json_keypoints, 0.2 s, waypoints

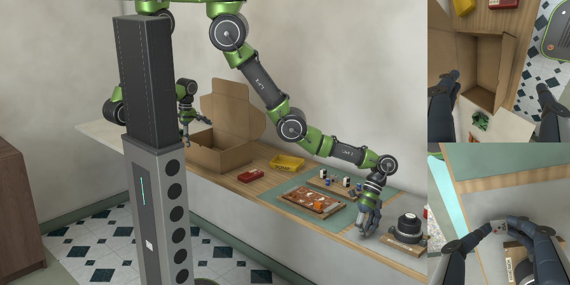R 347 -609 849, 0 0 -100, 100 -3 0, 24, tips 0 -20 145, 12 21 147, -12 21 146. L 264 228 1023, 49 3 -87, -87 -4 -50, 126, tips 0 75 145, 12 -74 147, -12 -74 147. Base. Camera -881 -1315 1721, 58 73 -36, 77 -64 -5
{"right": {"points": [346.9, -609.0, 968.8, 324.9, -608.4, 848.9, 368.4, -609.8, 848.8], "thumb": [0.0, -19.8, 145.0], "index": [11.5, 20.5, 146.5], "middle": [-11.5, 21.1, 146.3]}, "left": {"points": [204.9, 224.7, 1127.2, 200.8, 224.9, 986.8, 327.6, 230.8, 1059.2], "thumb": [0.0, 75.2, 145.4], "index": [11.5, -74.1, 146.5], "middle": [-11.5, -74.1, 146.5]}, "base": [0.0, 0.0, 0.000]}

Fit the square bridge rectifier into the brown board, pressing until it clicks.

{"right": {"points": [342.4, -585.6, 1004.2, 336.5, -589.1, 883.5, 364.5, -594.1, 885.7], "thumb": [0.0, -11.0, 142.1], "index": [11.5, 12.7, 144.5], "middle": [-11.5, 14.2, 144.3]}, "left": {"points": [204.7, 224.9, 1127.2, 200.7, 225.0, 986.8, 327.5, 231.0, 1059.2]}}
